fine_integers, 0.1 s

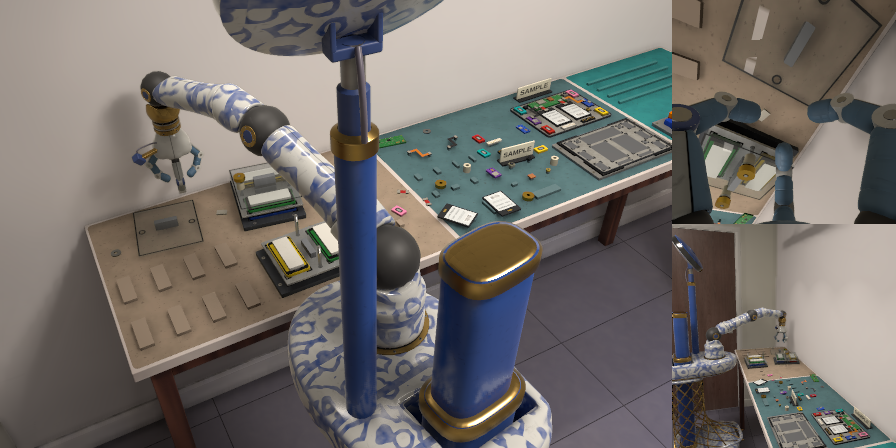R 685 137 120, 0 0 -100, 96 -29 0, 47, tips 0 -31 133, 27 16 133, -27 16 133. Base. Camera -594 534 1046, 64 -42 -64, -57 -82 -4
68528,13656,12003,25207,18702,44,4681,0,-3136,13259,2730,1587,13276,-2706,1569,13261,0,0,0

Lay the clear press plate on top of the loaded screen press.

68547,13592,12007,25214,18706,57,4694,0,-3187,13263,2743,1559,13269,-2629,1496,13251,455,3119,0
